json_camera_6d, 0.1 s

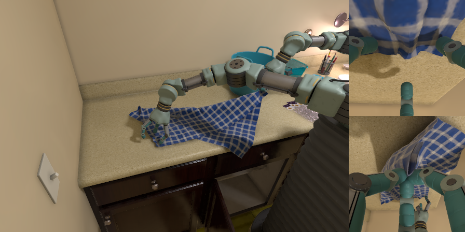R 429 -139 1020, -40 78 48, -29 38 -88, 0, tips 0 -9 144, 6 6 144, -4 2 143. L -97 93 964, -32 84 44, 77 50 -39, 77, tips 0 47 147, 40 -24 147, -40 -23 147. Camera 674, 1 -81 -59
{"right": {"position": [0.429, -0.139, 1.020], "rotation": [0.868, 0.492, -0.071, -0.290, 0.384, -0.877], "gripper": 0.000, "thumb": [0.000, -0.009, 0.144], "index": [0.006, 0.006, 0.144], "middle": [-0.004, 0.002, 0.143]}, "left": {"position": [-0.097, 0.093, 0.964], "rotation": [0.551, -0.215, 0.806, 0.770, 0.504, -0.391], "gripper": 0.077, "thumb": [0.000, 0.047, 0.147], "index": [0.040, -0.024, 0.147], "middle": [-0.040, -0.023, 0.147]}}

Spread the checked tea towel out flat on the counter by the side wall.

{"right": {"position": [0.429, -0.139, 1.020], "rotation": [0.868, 0.492, -0.071, -0.290, 0.384, -0.877], "gripper": 0.011, "thumb": [0.000, 0.008, 0.134], "index": [-0.014, -0.007, 0.127], "middle": [0.014, -0.009, 0.127]}, "left": {"position": [-0.100, 0.102, 0.969], "rotation": [0.548, -0.217, 0.807, 0.773, 0.500, -0.390], "gripper": 0.077, "thumb": [0.000, 0.047, 0.146], "index": [0.040, -0.023, 0.147], "middle": [-0.040, -0.023, 0.147]}}
